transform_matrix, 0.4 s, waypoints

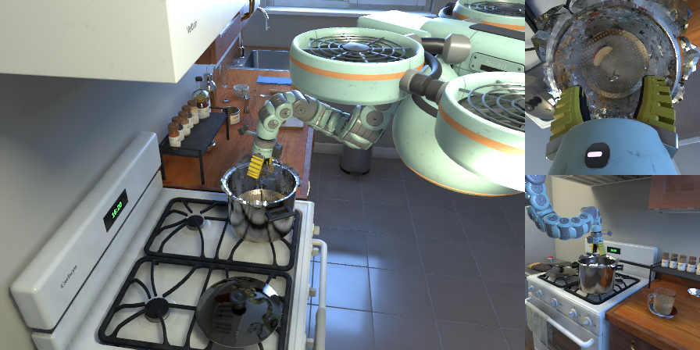R 531 190 247, 13 9 -99, 48 -88 -2, 69. Camera -377 854 971, 67 -50 -55, -60 -80 0
matrix: 0.868 0.479 0.133 0.531 0.470 -0.878 0.094 0.190 0.162 -0.019 -0.987 0.247; gripper: 0.069

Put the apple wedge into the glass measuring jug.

matrix: 0.991 0.062 0.115 0.535 0.055 -0.997 0.061 0.195 0.118 -0.054 -0.992 0.239; gripper: 0.067
